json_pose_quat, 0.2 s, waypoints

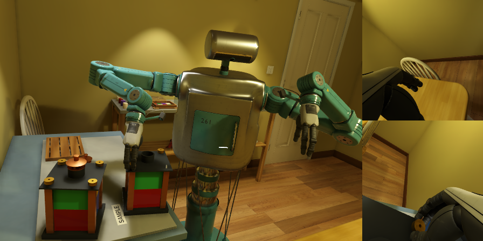R 494 -252 980, -1 0 -100, 100 6 -1, 18, tips 15 31 124, 24 63 125, 7 64 125. L 379 285 1100, 0 0 -100, -100 0 0, 96, tips 15 12 123, 21 -106 124, 4 -106 125. Base. Camera 1240 -11 1384, -95 -12 -29, -16 98 11
{"right": {"position": [0.494, -0.252, 0.980], "rotation": [0.004, -0.685, -0.729, 0.006], "gripper": 0.018, "thumb": [0.015, 0.031, 0.124], "index": [0.024, 0.063, 0.125], "middle": [0.007, 0.064, 0.125]}, "left": {"position": [0.379, 0.285, 1.100], "rotation": [0.000, 0.707, -0.707, 0.000], "gripper": 0.096, "thumb": [0.015, 0.012, 0.123], "index": [0.021, -0.106, 0.124], "middle": [0.004, -0.106, 0.125]}, "base": [0.000, 0.000, 0.000]}

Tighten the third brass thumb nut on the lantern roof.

{"right": {"position": [0.496, -0.253, 0.980], "rotation": [0.001, -0.833, -0.553, 0.003], "gripper": 0.003, "thumb": [0.016, 0.039, 0.122], "index": [0.023, 0.059, 0.124], "middle": [0.006, 0.059, 0.123]}}
